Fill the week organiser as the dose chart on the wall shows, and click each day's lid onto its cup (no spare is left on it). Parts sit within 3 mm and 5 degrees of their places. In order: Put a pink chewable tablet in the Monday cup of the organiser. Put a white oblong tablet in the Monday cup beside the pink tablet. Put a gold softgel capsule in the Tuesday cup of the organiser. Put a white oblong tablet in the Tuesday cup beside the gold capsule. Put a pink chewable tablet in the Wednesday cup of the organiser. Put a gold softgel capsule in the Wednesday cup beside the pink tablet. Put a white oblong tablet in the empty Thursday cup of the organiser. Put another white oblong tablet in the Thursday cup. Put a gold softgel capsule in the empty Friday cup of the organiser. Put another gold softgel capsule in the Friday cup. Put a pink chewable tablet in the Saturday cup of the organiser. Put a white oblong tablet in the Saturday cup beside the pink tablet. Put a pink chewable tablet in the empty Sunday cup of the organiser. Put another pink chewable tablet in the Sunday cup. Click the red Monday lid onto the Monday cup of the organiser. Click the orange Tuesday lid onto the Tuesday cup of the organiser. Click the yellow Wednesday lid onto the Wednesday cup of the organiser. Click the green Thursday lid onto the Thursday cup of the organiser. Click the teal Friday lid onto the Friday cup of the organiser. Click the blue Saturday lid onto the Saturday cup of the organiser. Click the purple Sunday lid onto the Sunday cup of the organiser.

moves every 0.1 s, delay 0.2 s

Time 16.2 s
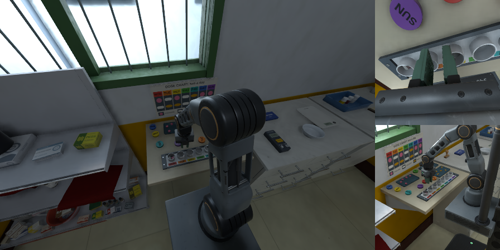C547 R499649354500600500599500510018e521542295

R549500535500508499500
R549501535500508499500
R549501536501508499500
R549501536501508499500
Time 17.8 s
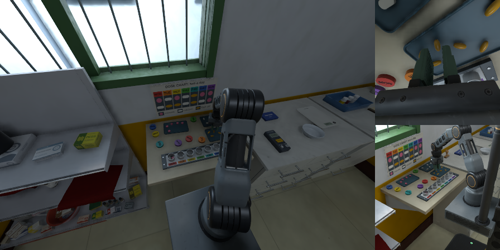C547 R545653387500600501599500483018e537554318

R500510499
R500506500
hold
R500500500500500500497
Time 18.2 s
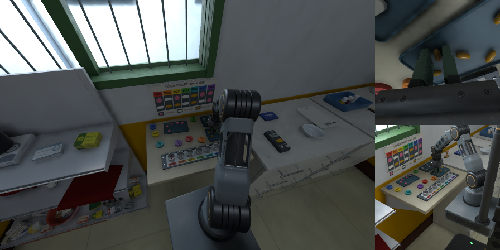C547 R545659387500600500599500483016e537557321

hold
R500500500500500500497
hold
R500500500500500500497
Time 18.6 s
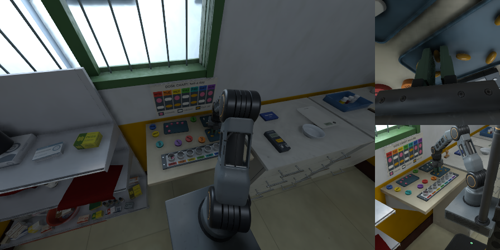C547 R545659387500600500599500483009e537557322

hold
hold
R500490500
R498480499
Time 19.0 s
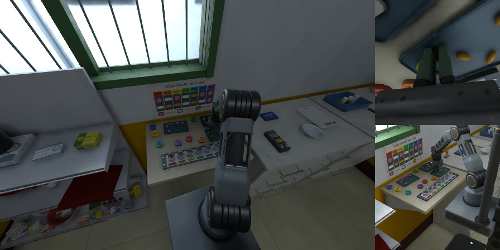C547 R545659387500600500599500483009e537557322

R490476492500498500500
R479478484500495500500
R466486476500493500500
R458495469500492500500
